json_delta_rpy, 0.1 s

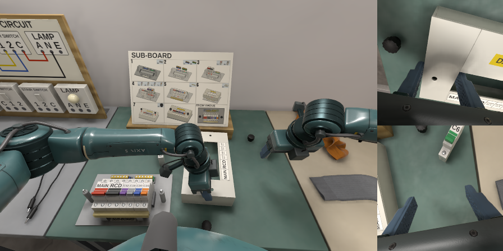R 396 -321 123, 30 -8 -95, -14 -99 4, 80. L 348 -98 62, -6 -27 -96, 98 -20 0, 51. Base. Head -7 43. Camera 112 -10 539, 73 -9 -68, -13 -99 0

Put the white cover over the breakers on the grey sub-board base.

{"left": {"position": {"x": 0.0, "y": 0.0, "z": 12.4}, "grip": 0.37}}
